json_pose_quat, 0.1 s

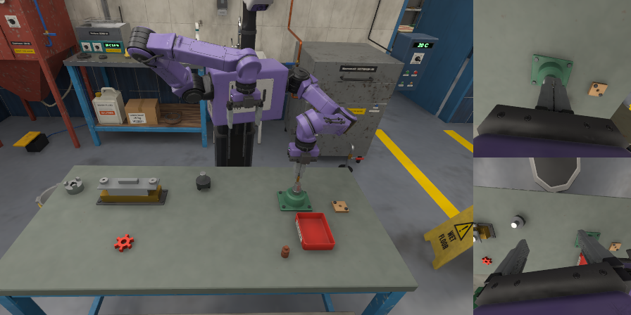R 345 -98 274, 0 0 -100, 0 100 0, 94. L 499 69 124, 0 0 -100, 25 97 0, 7. Base. Camera 1123 -362 722, -77 24 -59, 27 96 3
{"right": {"position": [0.345, -0.098, 0.274], "rotation": [0.001, -0.001, 1.000, 0.001], "gripper": 0.094}, "left": {"position": [0.499, 0.069, 0.124], "rotation": [0.001, -0.127, -0.992, 0.001], "gripper": 0.007}, "base": [0.000, 0.000, 0.000]}

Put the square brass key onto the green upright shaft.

{"right": {"position": [0.345, -0.098, 0.273]}, "left": {"position": [0.499, 0.069, 0.114], "gripper": 0.000}}
